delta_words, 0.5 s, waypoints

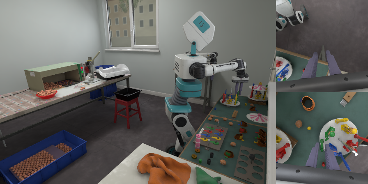R 932 586 1528, 0 100 0, -99 0 13, 20. L 796 509 1825, 0 100 0, 17 0 99, 29. Base. Camera 1448, -1 33 95, 100 4 0

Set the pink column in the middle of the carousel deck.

R left 4 up 66 near 10 tipaway 0 L up 2 tipaway 0 B500500500
